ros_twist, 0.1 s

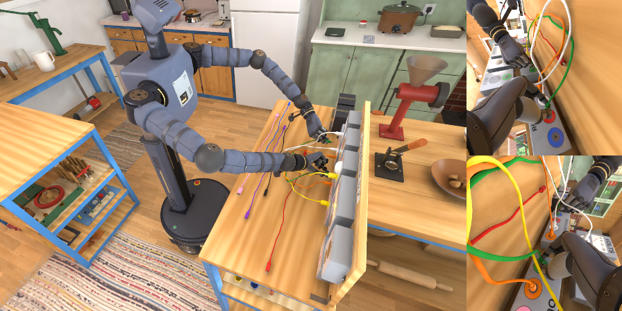R 752 -89 918, 83 -7 -55, 9 100 0, 1, tips 16 35 124, 16 57 125, 7 45 63, -10 43 56, -22 42 51. L 746 116 920, 82 -8 -57, 10 99 0, 2, tips 14 -34 125, 16 -57 126, 7 -45 63, -10 -43 57, -22 -42 51. Base. Camera 620 -813 1691, -25 67 -70, 96 29 -7

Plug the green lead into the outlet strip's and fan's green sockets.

right_twist: {linear: {x: 0.003, y: -0.004, z: -0.003}, angular: {x: 0.00, y: 0.00, z: 0.00}}
right_gripper: {position: 0.000}
right_thumb: {thumb_x: 0.000, thumb_y: 0.000, thumb_z: 0.000}
right_index: {index_x: 0.000, index_y: 0.000, index_z: 0.000}
right_middle: {middle_x: 0.000, middle_y: 0.000, middle_z: 0.000}
right_ring: {ring_x: 0.000, ring_y: 0.000, ring_z: 0.000}
right_little: {little_x: 0.000, little_y: 0.000, little_z: 0.000}
left_twist: {linear: {x: 0.000, y: 0.000, z: 0.000}, angular: {x: 0.00, y: 0.00, z: 0.00}}
left_gripper: {position: 0.000}
left_thumb: {thumb_x: 0.000, thumb_y: 0.000, thumb_z: 0.000}
left_index: {index_x: 0.000, index_y: 0.000, index_z: 0.000}
left_middle: {middle_x: 0.000, middle_y: 0.000, middle_z: 0.000}
left_ring: {ring_x: 0.000, ring_y: 0.000, ring_z: 0.000}
left_little: {little_x: 0.000, little_y: 0.000, little_z: 0.000}
cmd_vel: {linear: {x: 0.000, y: 0.000}, angular: {z: 0.00}}
